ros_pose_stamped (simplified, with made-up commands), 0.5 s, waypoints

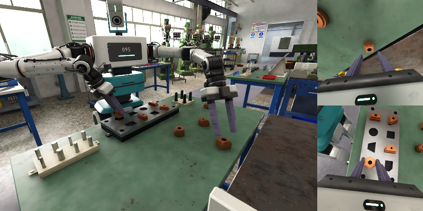R 309 -146 904, -8 47 -88, 98 17 0, 43. L 727 95 892, 43 -17 -89, 36 93 0, 58. Base. Camera 966 -387 1184, -75 55 -36, 60 80 -2
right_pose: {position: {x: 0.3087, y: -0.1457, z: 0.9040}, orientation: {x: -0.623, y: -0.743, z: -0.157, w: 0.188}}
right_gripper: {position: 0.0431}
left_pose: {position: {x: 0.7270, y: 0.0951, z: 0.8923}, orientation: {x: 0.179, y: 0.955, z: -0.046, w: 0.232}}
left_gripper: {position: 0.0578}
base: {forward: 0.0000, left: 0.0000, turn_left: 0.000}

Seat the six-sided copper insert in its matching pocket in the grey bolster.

right_pose: {position: {x: 0.3086, y: -0.1459, z: 0.9051}, orientation: {x: -0.623, y: -0.742, z: -0.157, w: 0.188}}
right_gripper: {position: 0.0329}
left_pose: {position: {x: 0.7285, y: 0.0942, z: 0.8822}, orientation: {x: 0.178, y: 0.954, z: -0.045, w: 0.237}}
